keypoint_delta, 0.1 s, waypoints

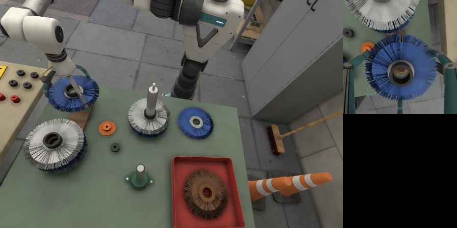R -305 651 463, 0 100 0, -68 0 73, 175, tips 0 -100 196, 90 52 195, -88 51 196. Base. Camera 782, 15 84 52, 99 -17 0

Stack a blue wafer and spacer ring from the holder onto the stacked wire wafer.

R492462389499501499500501500t500521506i468481510m530484508 B500499500
